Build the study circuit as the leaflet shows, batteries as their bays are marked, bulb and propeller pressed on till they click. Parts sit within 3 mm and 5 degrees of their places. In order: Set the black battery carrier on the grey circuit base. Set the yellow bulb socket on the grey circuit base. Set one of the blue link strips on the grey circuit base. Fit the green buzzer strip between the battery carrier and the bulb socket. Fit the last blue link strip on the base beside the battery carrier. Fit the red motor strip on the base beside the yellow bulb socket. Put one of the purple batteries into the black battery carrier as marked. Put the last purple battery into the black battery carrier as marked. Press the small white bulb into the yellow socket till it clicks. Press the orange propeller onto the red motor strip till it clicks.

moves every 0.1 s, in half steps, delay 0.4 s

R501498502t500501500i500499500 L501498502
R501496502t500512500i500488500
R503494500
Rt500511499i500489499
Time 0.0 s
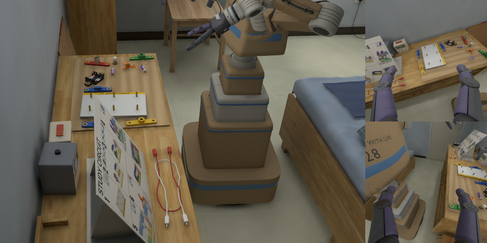C538 R504696729537543418409500459126t500426646i500574647e518680825 L517676590419558497505513599126t500575646i500426647e627646582

Rt500507499i500490499 L504496502
Rt500506500i500489500
Rt500505500i500495500
Rt500506500i500495500
Rt500507500i500496500
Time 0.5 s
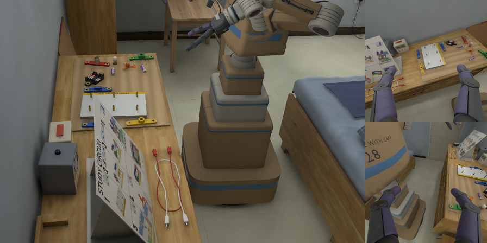C538 R504696729537543418409500459107t500438646i500561647e518680825 L517676590419558497505513599126t500575646i500426647e627646582

Rt500500501i500492501
R504496502t500511501i500476499
Rt500502500i500499500
R503496503t500501499i500503499
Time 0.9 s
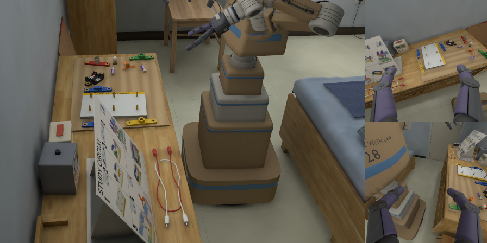C538 R504696729537543418409500459091t500445646i500553647e518680825 L517676590419558497505513599126t500575646i500426647e627646582

Rt500497499i500511500
Ri500506500
hold
B501505500
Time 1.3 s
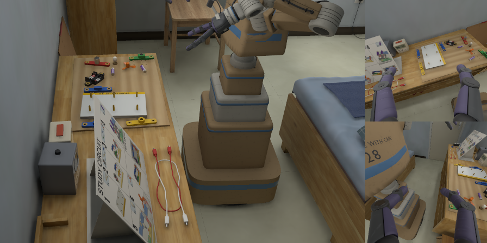C538 R505695729537543418409500459068t500453647i500538647e518680825 L517676590419558497505513599126t500575646i500426647e627646582

B502512501
B503521502
B505528502
B506536502
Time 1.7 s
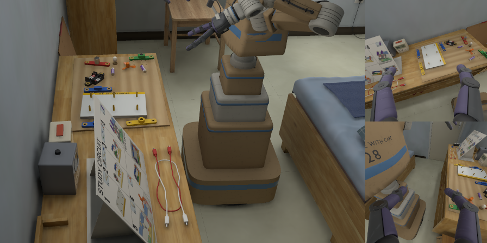C538 R504695729537543418409500459081t500450646i500548647e518679825 L517676590419558497505513599126t500575646i500426647e627646582

B507544503
B508550504
B509555505
B510560505
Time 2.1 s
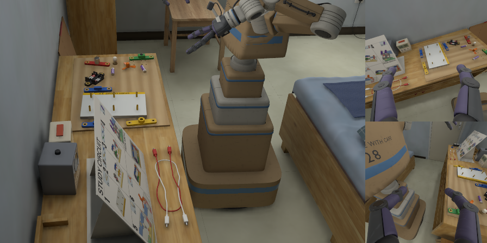C538 R504695721537543418409500459081t500450646i500548647e517680816 L517676582419558496504513599126t500575646i500426647e627646574

B510564505
B510567505
B511569505
B512571505
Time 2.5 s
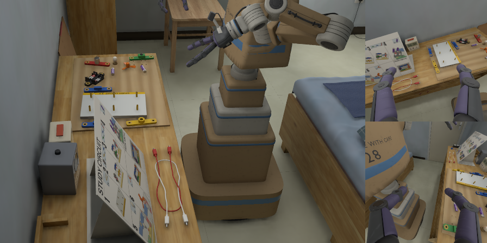C538 R502695698538543418409500458081t500450646i500548647e514679794 L517676560419558495503513599126t500575646i500426647e627646553

B511570505
B511569505
B511568505
B510563505
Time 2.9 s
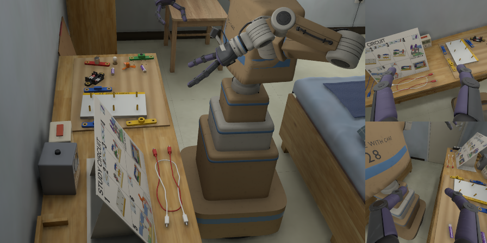C538 R501695668539543419410500456081t500450646i500548647e512680764 L518676529419558494502513599126t500575646i500426647e628646524

B509559505
B509554504
B508550504
B507544503
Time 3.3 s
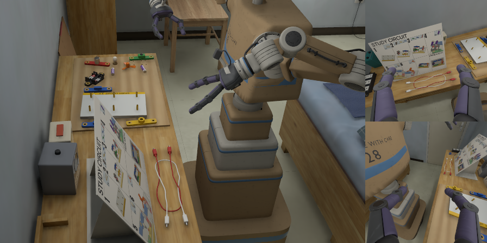C538 R500695636541543419411500455081t500450646i500548647e509679733 L518676497419558493500512599126t500575646i500426647e629646495

B506537503
B505529502
B503521502
B502513501
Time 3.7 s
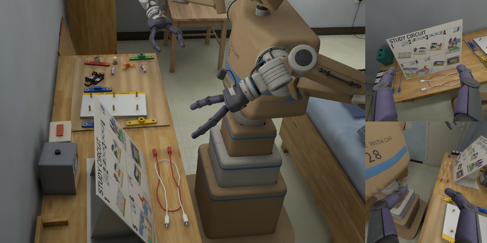C538 R499695611542543420411500454081t500450646i500548647e507679708 L519676473419558492499513599126t500575646i500426647e630646471

hold
hold
hold
hold
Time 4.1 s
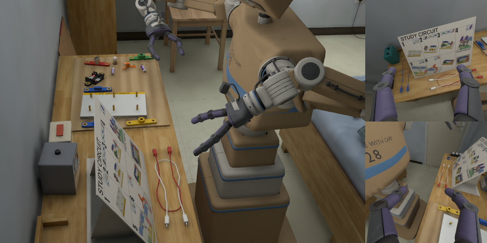C538 R499695596542543420412500453081t500450646i500548647e506679694 L520676458419558491498512599126t500575646i500426647e631646458

hold
hold
hold
R500498503500500503500
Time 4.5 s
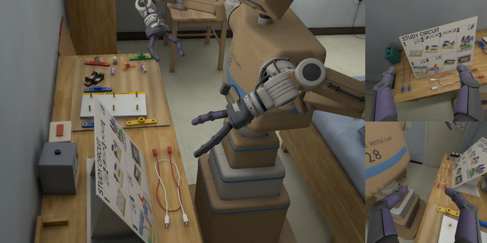C538 R499695596542543420412500453081t500450646i500548647e506679692 L520676458419558491498513599126t500575646i500426647e631646457

R494502508498496513500
R486508512498490525500
R476514518498484544500
R466518521497476558500
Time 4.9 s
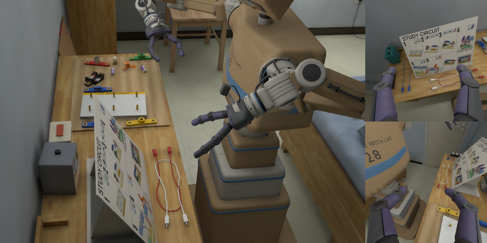C538 R499695595542543420412500453081t500450646i500548647e506679692 L520676457419558491498513599126t500575646i500426647e631646457

R458522528496468569500e492452496
R455526530498462575500e496444498
R453526532501458575500e498444494
R452526530504454576500e495450488
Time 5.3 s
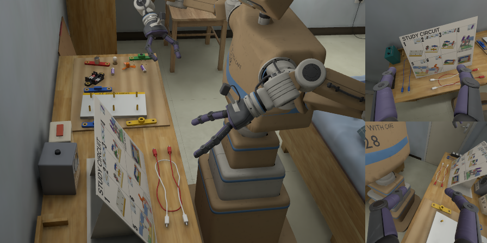C538 R495698598539549422417483447081t500450646i500548647e505676692 L520676457419558491498513599126t500575646i500426647e631646457

R452526530507450573500e494454484
R452526530511446572500e496450483
R452528530513444568500e495458478
R452526530516442565500e494466481
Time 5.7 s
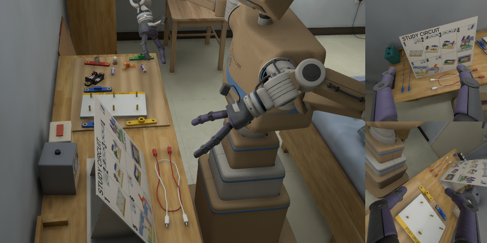C538 R485704604528566430454446430081t500450646i500548647e505666691 L520676458419558491498513599126t500575646i500426647e631647457

R455528530518438561500
R455528530521436559500
R454528529525436555500
R454528529527434551500
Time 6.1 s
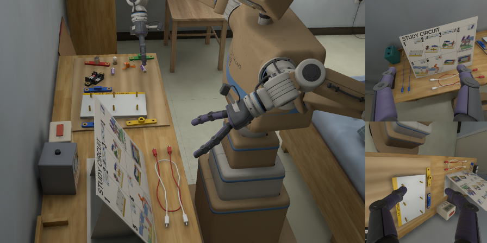C538 R474711611514581444515442420081t500450646i500549647e504656688 L520676457419558491498513599126t500575646i500426647e631646457

R454528529529432546500
R454528529533432543500
R454528529536430540500
R454530529538430536500
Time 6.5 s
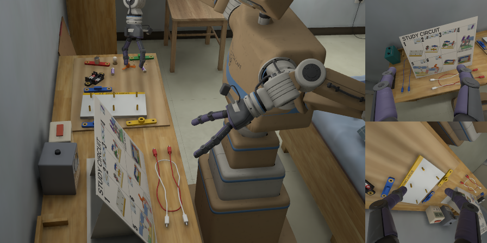C538 R463718618499592460570472435081t500450646i500549647e502651683 L520676457419558491498513599126t500575646i500426647e631646457

R454532529543428532500
R454532529544428528500
R455532527548428522500
R454534529551430520500
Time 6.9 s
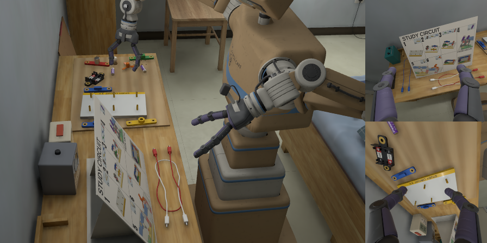C538 R452724624485597479597510477081t500450646i500549647e500649677 L520676457419558491498513599126t500575646i500426647e631646457

R455534527551432517500
R457534526552434511500e481532456
R464528523548446507500e483538462
R473526518538458505500e487534469
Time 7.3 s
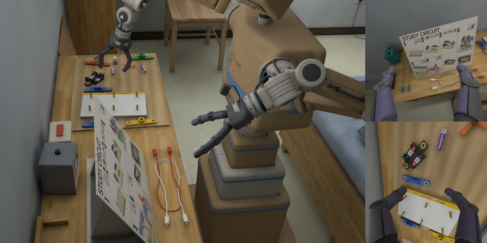C538 R441732631472596499589527536082t500450646i500549647e497648668 L520676457419558491498513599126t500575646i500426647e631646457

R480520514525472502500e490530479
R486516512516484500500
R494510508
R500502503501498502500
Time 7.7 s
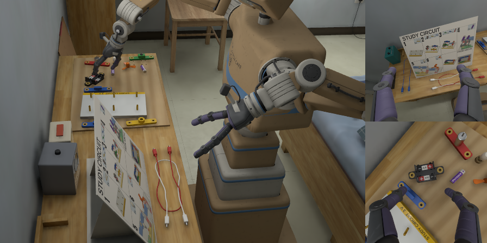C538 R431739637460590518560511580082t500450646i500549647e493653659 L520676457419558491498513599126t500575646i500426647e631646457

hold
hold
R495508504t500506500i500496500
R491520508e497524500
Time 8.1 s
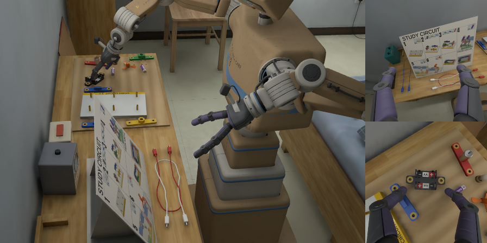C538 R427743639457587524548499588082t500450646i500549647e492657656 L520676457419558491498513599126t500575646i500426647e631647457

R491526508498500501500i500496500e496530501
R491524508i500496500e496530501
R494518505t500501500i500495500
R497514505t500504500
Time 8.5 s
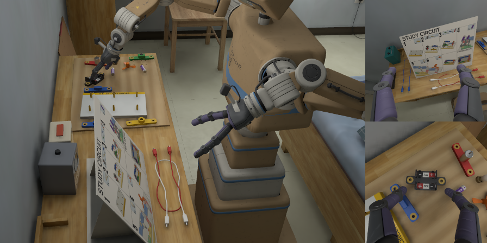C538 R427743639456587524547500588080t500451646i500548647e492658656 L520676457419558491498513599126t500575646i500426647e631647457

R500506503t500505500i500495500
Rt500505500i500495500
Rt500505500i500495500
Rt500505500i500495500
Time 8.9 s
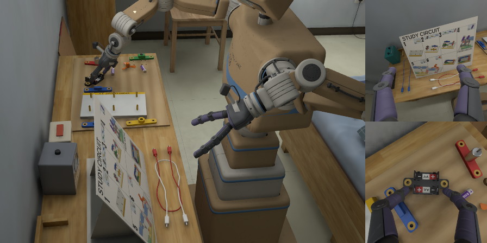C538 R424749641456587524548500588070t500456646i500543647e491664656 L520676457419558491498512599126t500575646i500426647e631647457

Rt500505500i500495500
Rt500501500i500499500
Rt500510498i500484497
Rt500520495i500470491
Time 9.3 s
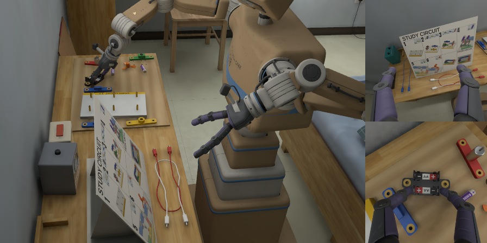C538 R424750641456587524547500588058t500463646i500537647e491664656 L520676457419558491498513599126t500575646i500426647e631647457

Rt500527492i500460485
hold
Rt500528491i500461485
R503488503
R504476502
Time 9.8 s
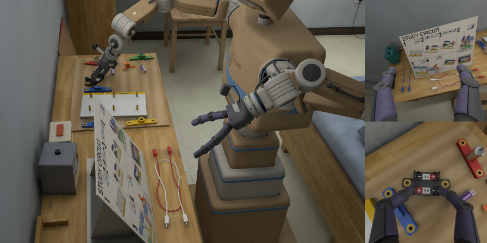C538 R424750641456587523547500588053t500465646i500535647e491664656 L520676457419558491498513599126t500575646i500426647e631647457

R512454492500492500500
R527436482500484500500
R550428463500478500500
R573430446501474502500
R588438434501472502500e515446506
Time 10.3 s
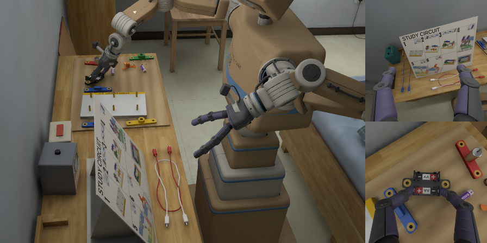C538 R424748641456587523547500588052t500466645i500534646e491663656 L520676457419558491498513599126t500575646i500426647e631647457

R593450427500472500500e515442487
R596466424499472498500e515444471
R600478423500472500500e515448459
R603492421500470500500e510462447
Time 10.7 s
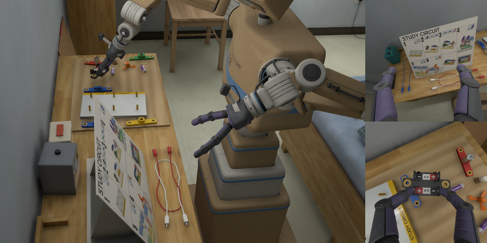C538 R434734633452586517533500594052t500466645i500534646e494652662 L520676457419558491498513599126t500575646i500426647e631647457

R600506423502470499500e509472433
R586528435500474497500e506486430
R568544450499478498500e498508439
R539546472499484498500
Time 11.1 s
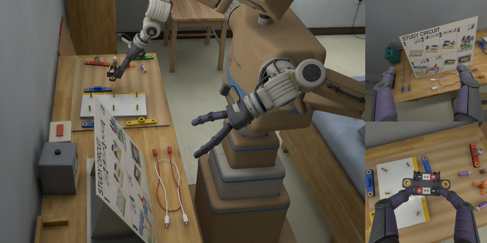C538 R454726616448585506512501599052t500466645i500534646e497640657 L520676457419558491498513599126t500575646i500426647e631647457

R519540489500490500500
R507520499
R504504502
R503498503499500498500
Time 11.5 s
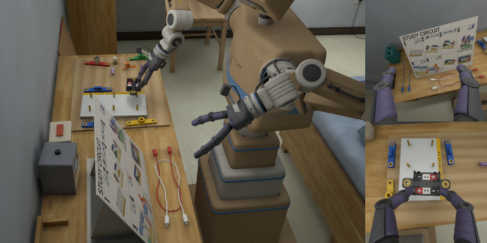C538 R472731601447585496493500600052t500466645i500534646e498637643 L520676457419558491498512599126t500575646i500426647e631646457

R501498502
hold
hold
R501502502500500503500
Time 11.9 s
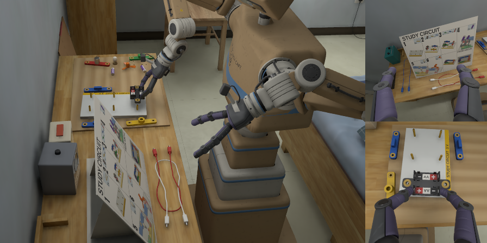C538 R474737599448585494488500599052t500466645i500534646e497641640 L520676457419558491498513599126t500575646i500426647e631646457

R501508502500500506500
R501510502498500507500
R501508502
R501508502498500504500
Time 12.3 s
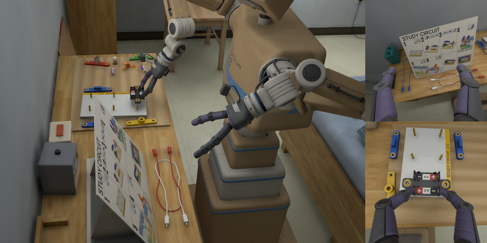C538 R474737599448585493488501599052t500466645i500534646e497641641 L520676457419558491498513599126t500575646i500426647e631646457

R501508502
R503510500
R501508502
R501508502
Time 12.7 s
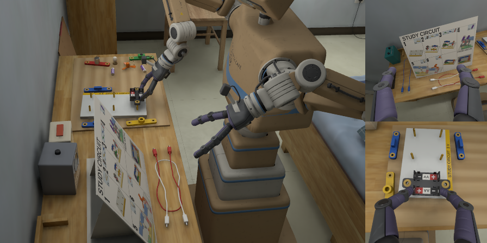C538 R474739599445583493488501599052t500466645i500534646e496643638 L520676457419558491498512599126t500575646i500426647e631646457

R503508503
R503508503
R501508502
R501508502
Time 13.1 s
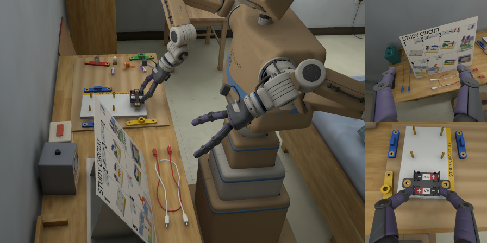C538 R474742599444583493488501599052t500466645i500534646e495646637 L520676457419558491498512599126t500575646i500426647e631646457

R501508502
R501508502
R501510502
hold
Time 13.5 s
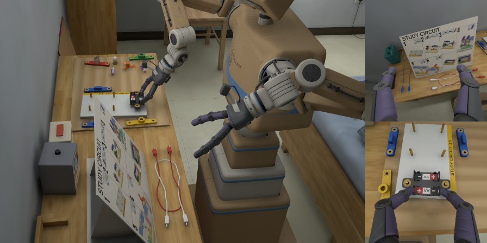C538 R474744599444583493488501599052t500466645i500534646e495648636 L520676457419558491498512599126t500575646i500426647e631646457

R503500503
R501498502
hold
hold
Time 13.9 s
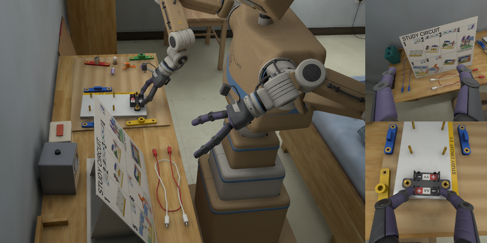C538 R474746599444583493488501599052t500466645i500534646e494650636 L520676457419558491498513599126t500575646i500426647e631646457

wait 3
R503498503t500516497i500477495
R503496503t500501500i500498500
Rt500498500i500502500
R501492502t500496500i500504500
R501480502i500503500
R503466500499498498500
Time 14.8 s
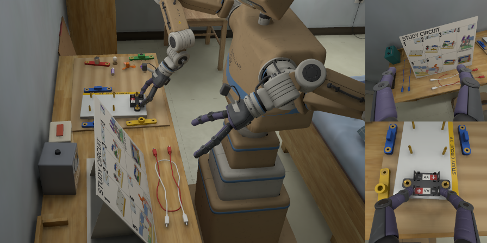C538 R474746599444583493488501599052t500466645i500534646e494650636 L520676457419558491498512599126t500575646i500426647e631646457

R504464492500490497500t500498500i500502500
R505468478500480497500
R509474458500466497500
R515476440502456496500
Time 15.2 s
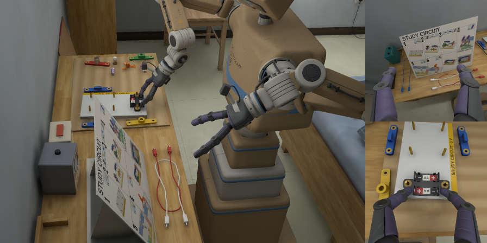C538 R474744599444583492488501599059t500462646i500538646e495648636 L520676457419558491498513599126t500575646i500426647e631646457

R516486429503450495500
R516500426503448495500
R513518442502452496500
R509530461500462497500
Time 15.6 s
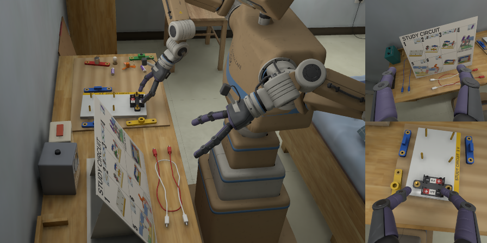C538 R475738593448584485473501596063t500460646i500539646e496644641 L520676457419558491498513599126t500575646i500426647e631646457

R506532482499474498500
R503526495500486500500
Re497510500
R503502503
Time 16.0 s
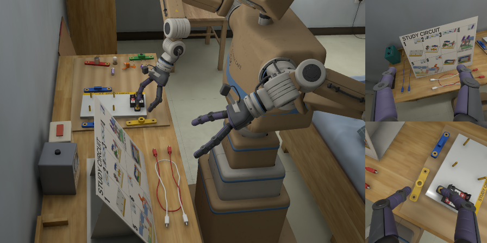C538 R478738578459586470441500580063t500460646i500540646e494647642 L520676457419558491498512599126t500575646i500426647e631646457

hold
hold
R500490503t500506500i500494500
R500486500t500512500i500488500
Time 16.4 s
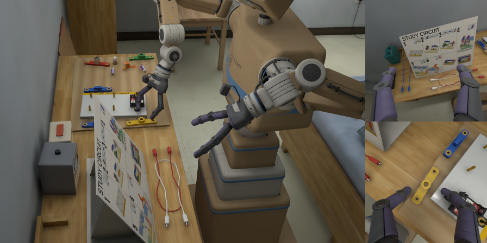C538 R479744575464587466431500572063t500460646i500540646e493652643 L520676457419558491498513599126t500575646i500426647e631646457

R500494500t500512500i500488500
R500506500t500511500i500488500
R500506503t500506499i500491498
Rt500503500i500496500
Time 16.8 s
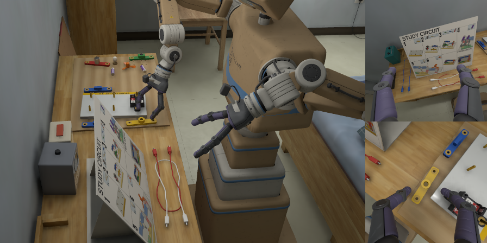C538 R479744575464587466431500572061t500461646i500539646e493651643 L520676457419558491498513599126t500575646i500426647e631646457

Rt500507498i500489497
Rt500515495i500478492
R500500500t500503500i500494499
R495510494t500494502i500508503
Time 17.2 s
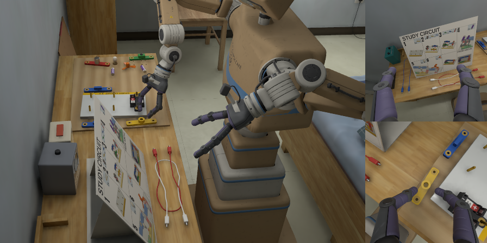C538 R479744575464587466431500572036t500474646i500526647e493652643 L520676457419558491498512599126t500575646i500426647e631646457

R488522486
R488524486
R494520492498500501500
R497512500
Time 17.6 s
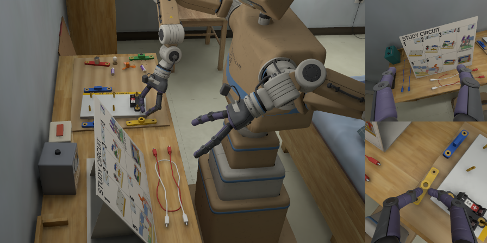C538 R479744575464587466431500572007t500486642i500509641e493652643 L520676457419558491498512599126t500575646i500426647e631646457

hold
hold
hold
R501498502t500504500i500495500
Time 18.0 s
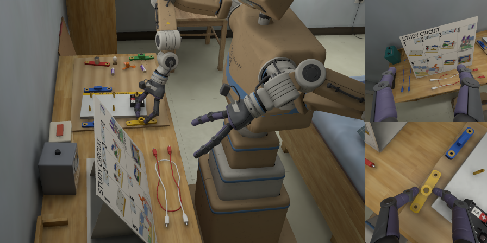C538 R476749572464587465431500573030t500476646i500523646e492657640 L520676457419558491498512599126t500575646i500426647e631646457

hold
Rt500504500i500495500
Rt500504500i500495500
Rt500504500i500495500
Rt500499500i500499500
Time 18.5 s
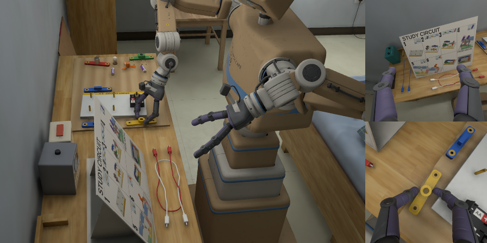C538 R476750572464586465431500572030t500476646i500523647e492657641 L520676457419558491498513599126t500575646i500426647e631646457

Rt500507497i500487495
Rt500516493i500475488
Rt500523489i500467482
Ri500469483
Rt500522490i500468483
